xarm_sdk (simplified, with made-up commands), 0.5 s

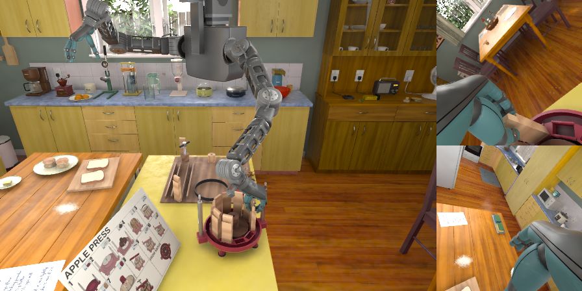R 602 -198 1525, 0 0 -100, 100 0 0, 96, tips 15 -12 123, 21 106 124, 4 106 125, -13 107 122. L 407 597 1011, -14 -15 -98, 69 -73 1, 13, tips 15 -32 124, 24 -59 126, 6 -60 126, -10 -42 56. Base. Camera 1124 1054 1692, -67 -60 -44, -67 74 0
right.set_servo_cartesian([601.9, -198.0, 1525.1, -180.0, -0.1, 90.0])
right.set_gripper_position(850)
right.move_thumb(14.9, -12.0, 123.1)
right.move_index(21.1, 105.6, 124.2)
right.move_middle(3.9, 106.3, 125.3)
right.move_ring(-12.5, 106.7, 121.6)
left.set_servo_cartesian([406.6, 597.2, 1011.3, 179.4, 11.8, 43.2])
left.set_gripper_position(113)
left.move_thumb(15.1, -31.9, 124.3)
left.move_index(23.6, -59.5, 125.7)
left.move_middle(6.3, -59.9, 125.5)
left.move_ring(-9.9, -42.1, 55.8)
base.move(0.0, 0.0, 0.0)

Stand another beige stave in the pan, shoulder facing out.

right.set_servo_cartesian([601.8, -198.2, 1525.0, -180.0, 0.0, 90.0])
left.set_servo_cartesian([406.7, 596.2, 1010.5, 179.4, 11.8, 43.2])
left.set_gripper_position(216)
left.move_thumb(14.9, -25.7, 124.6)
left.move_index(23.9, -65.4, 125.7)
left.move_middle(6.5, -65.7, 125.6)
left.move_ring(-9.9, -42.1, 55.7)
